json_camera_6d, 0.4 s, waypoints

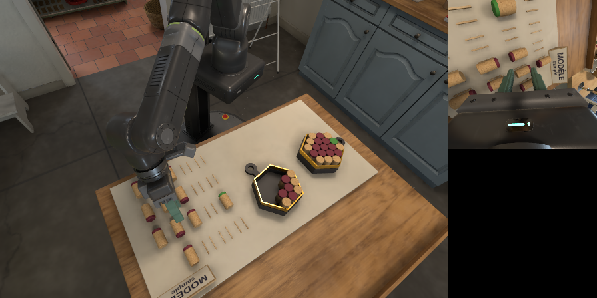R -115 148 567, 27 81 53, 32 44 -84, 36. Base. Camera 632, 4 -56 -83
{"arm": {"position": [-0.115, 0.148, 0.567], "rotation": [0.908, -0.394, 0.142, 0.322, 0.440, -0.838], "gripper": 0.036}, "base": [0.000, 0.000, 0.000]}

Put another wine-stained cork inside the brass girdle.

{"arm": {"position": [-0.129, 0.156, 0.567], "rotation": [0.600, -0.536, 0.594, 0.774, 0.202, -0.601], "gripper": 0.036}, "base": [0.000, 0.000, 0.000]}
